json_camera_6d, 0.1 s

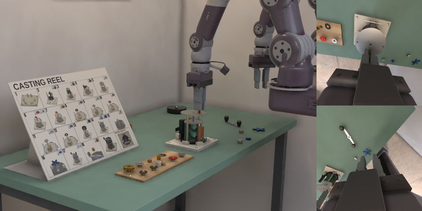R 410 -81 1953, -1 98 20, 98 -3 19, 23. L 143 3 1696, -1 98 20, 57 -16 81, 7. Base. Camera 1348, 1 -98 -21
{"right": {"position": [0.410, -0.081, 1.953], "rotation": [-0.187, -0.199, 0.962, 0.982, -0.030, 0.185], "gripper": 0.023}, "left": {"position": [0.143, 0.003, 1.696], "rotation": [-0.823, -0.123, 0.555, 0.568, -0.161, 0.807], "gripper": 0.007}, "base": [0.000, 0.000, 0.000]}

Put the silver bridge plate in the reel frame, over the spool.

{"right": {"position": [0.410, -0.081, 1.954], "rotation": [-0.187, -0.200, 0.962, 0.982, -0.030, 0.185], "gripper": 0.023}, "left": {"position": [0.142, 0.005, 1.696], "rotation": [-0.823, -0.124, 0.554, 0.568, -0.161, 0.807], "gripper": 0.006}, "base": [0.000, 0.000, 0.000]}
